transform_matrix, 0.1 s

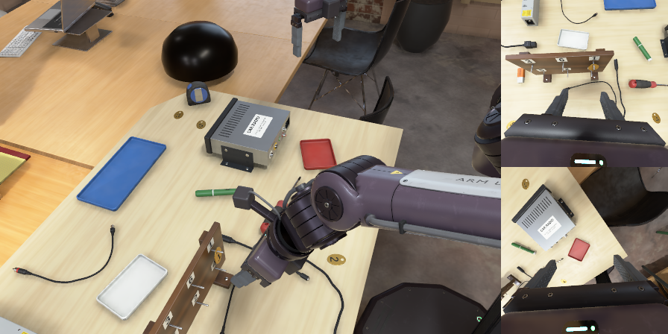R 535 -64 288, 0 0 -100, -36 -93 0, 110. L 362 462 181, 51 8 -86, 10 -99 -4, 61. Camera 112 761 785, 44 -56 -70, -81 -58 -5
right matrix: 0.934 -0.358 0.004 0.535 -0.358 -0.934 0.002 -0.064 0.003 -0.004 -1.000 0.288; gripper: 0.110
left matrix: 0.856 0.097 0.508 0.362 0.065 -0.995 0.080 0.462 0.514 -0.035 -0.857 0.181; gripper: 0.061

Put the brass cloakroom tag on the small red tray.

right matrix: 0.879 -0.476 0.004 0.531 -0.476 -0.879 0.001 -0.091 0.003 -0.002 -1.000 0.288
left matrix: 0.764 0.129 0.633 0.366 0.078 -0.991 0.107 0.456 0.641 -0.032 -0.767 0.166; gripper: 0.052
